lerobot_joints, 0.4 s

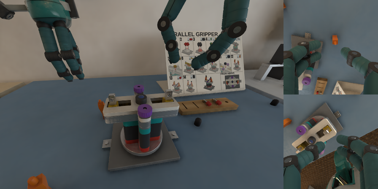R joints 85 60 -53 124 -81 94 27, 362 -118 218, 0 12 -99, -56 -82 -10, 20, tips 0 -19 146, 12 18 147, -12 18 147. L joints 94 53 -72 101 -84 86 78, 459 103 175, -1 -6 -100, 99 17 -2, 34, tips 0 26 145, 12 -25 146, -12 -24 146. Torso joints 474. Base. Head -9 30. Camera 197 -15 249, 85 -14 -51, -16 -99 0
{"right_j1.pos": 84.9, "right_j2.pos": 60.2, "right_j3.pos": -53.4, "right_j4.pos": 124.0, "right_j5.pos": -81.4, "right_j6.pos": 93.9, "right_j7.pos": 26.8, "right_grip.pos": 16, "right_thumb_x.pos": 0.0, "right_thumb_y.pos": -18.9, "right_thumb_z.pos": 145.6, "right_index_x.pos": 11.5, "right_index_y.pos": 18.0, "right_index_z.pos": 146.6, "right_middle_x.pos": -11.5, "right_middle_y.pos": 18.2, "right_middle_z.pos": 146.8, "left_j1.pos": 94.4, "left_j2.pos": 52.7, "left_j3.pos": -72.4, "left_j4.pos": 101.3, "left_j5.pos": -83.9, "left_j6.pos": 85.8, "left_j7.pos": 78.5, "left_grip.pos": 27, "left_thumb_x.pos": 0.0, "left_thumb_y.pos": 26.4, "left_thumb_z.pos": 145.3, "left_index_x.pos": 11.5, "left_index_y.pos": -25.0, "left_index_z.pos": 146.3, "left_middle_x.pos": -11.5, "left_middle_y.pos": -24.5, "left_middle_z.pos": 146.1, "t1.pos": 473.5, "forward.pos": 0.0, "left.pos": 0.0, "turn_left.pos": 0.0, "pan.pos": -9.3, "tilt.pos": 30.5}

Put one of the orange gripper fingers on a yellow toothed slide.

{"right_j1.pos": 80.0, "right_j2.pos": 70.0, "right_j3.pos": -49.5, "right_j4.pos": 127.3, "right_j5.pos": -78.1, "right_j6.pos": 90.0, "right_j7.pos": 35.4, "right_grip.pos": 16, "right_thumb_x.pos": 0.0, "right_thumb_y.pos": -18.7, "right_thumb_z.pos": 145.5, "right_index_x.pos": 11.5, "right_index_y.pos": 18.2, "right_index_z.pos": 147.3, "right_middle_x.pos": -11.5, "right_middle_y.pos": 18.9, "right_middle_z.pos": 146.8, "left_j1.pos": 93.9, "left_j2.pos": 44.7, "left_j3.pos": -76.2, "left_j4.pos": 93.8, "left_j5.pos": -88.5, "left_j6.pos": 85.4, "left_j7.pos": 81.9, "left_grip.pos": 27, "left_thumb_x.pos": 0.0, "left_thumb_y.pos": 26.5, "left_thumb_z.pos": 145.2, "left_index_x.pos": 11.5, "left_index_y.pos": -25.5, "left_index_z.pos": 146.3, "left_middle_x.pos": -11.5, "left_middle_y.pos": -24.6, "left_middle_z.pos": 146.0, "t1.pos": 473.5, "forward.pos": 0.0, "left.pos": 0.1, "turn_left.pos": 0.0, "pan.pos": -9.2, "tilt.pos": 30.5}
